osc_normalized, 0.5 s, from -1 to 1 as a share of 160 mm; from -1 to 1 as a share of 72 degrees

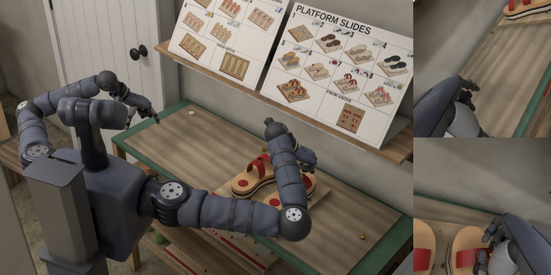R 460 -491 898, 0 0 -100, 63 -77 0, 6, tips 16 32 104, 18 63 108, 6 44 74, -10 40 66, -22 39 59. L 490 112 922, 0 0 -100, -64 77 0, 72, tips 15 12 123, 15 -105 123, 6 -43 74, -10 -41 66, -22 -39 60. Base. Camera -837 -717 1991, 74 32 -59, 39 -92 -1

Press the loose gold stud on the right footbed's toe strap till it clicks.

[-0.002, -0.004, 0.013, 0.000, 0.000, 0.000, 0.83, 0.008, -0.002, 0.004, 0.000, 0.000, 0.000, 0.000, 0.000, 0.000, 0.000, 0.000, 0.000, 0.000, 0.000, 0.000, 0.000, 0.000, 0.000, 0.000, 0.000, 0.000, -0.49, 0.000, 0.000, 0.000, 0.000, 0.000, 0.000, 0.000, 0.000, 0.000, 0.000, 0.000, 0.000, 0.000, 0.000, 0.000, 0.000, 0.000, 0.000]
